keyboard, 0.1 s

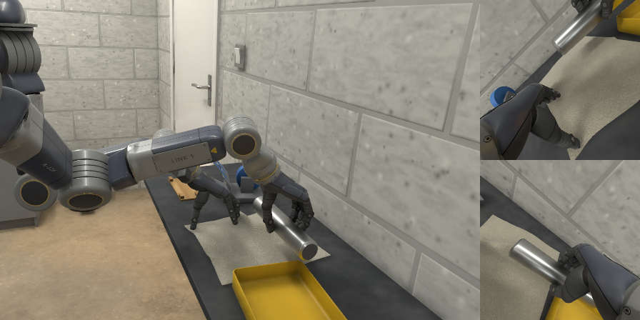R 109 389 728, 0 100 0, 92 0 39, 35, tips 15 20 124, 20 70 125, 4 71 125, -13 72 121, -28 70 109. L -45 468 876, 2 100 0, -96 2 -28, 95, tips 22 8 124, 21 -102 126, 5 -103 125, -13 -103 122, -28 -102 103. Base. Camera 483, 1 32 95, 100 -5 0

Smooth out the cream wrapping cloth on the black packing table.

R> x15 L> a3 w4 e1 x1 thumb -2 -1 0
